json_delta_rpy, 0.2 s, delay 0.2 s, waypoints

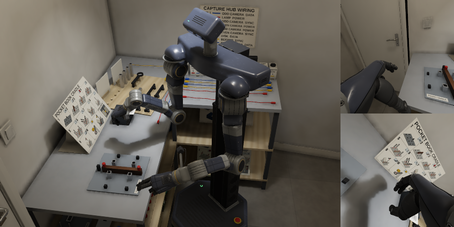R 372 -341 151, -18 -16 -97, 67 -74 0, 38, tips 15 20 124, 23 73 125, 6 74 125, -10 40 66, -21 39 59. L 502 175 198, 15 -58 -80, -95 15 -28, 96, tips 15 12 123, 23 -106 124, 6 -106 125, -10 -40 66, -21 -39 60. Base. Camera 925 1011 1260, -44 -67 -60, -82 57 -5

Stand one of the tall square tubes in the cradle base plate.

{"right": {"position": {"x": -14.8, "y": -49.7, "z": 13.8}, "rotation": {"roll": -0.2, "pitch": -0.3, "yaw": 1.5}, "grip": 0.39, "thumb": {"thumb_x": 0.1, "thumb_y": -0.2, "thumb_z": 0.0}, "index": {"index_x": -0.2, "index_y": 0.0, "index_z": -0.2}, "middle": {"middle_x": 0.0, "middle_y": 0.1, "middle_z": 0.0}, "ring": {"ring_x": 0.0, "ring_y": 0.0, "ring_z": 0.2}, "little": {"little_x": -0.6, "little_y": 0.2, "little_z": 0.1}}, "left": {"position": {"x": -0.1, "y": -0.1, "z": 0.1}, "thumb": {"thumb_x": 0.0, "thumb_y": -0.3, "thumb_z": 0.1}, "index": {"index_x": -0.6, "index_y": -0.1, "index_z": 0.0}, "middle": {"middle_x": -0.5, "middle_y": 0.0, "middle_z": 0.0}, "ring": {"ring_x": -0.1, "ring_y": -0.2, "ring_z": -0.1}, "little": {"little_x": -0.4, "little_y": -0.2, "little_z": 0.6}}, "base": {"forward": 0.1, "left": 0.0, "turn_left": 0.0}}
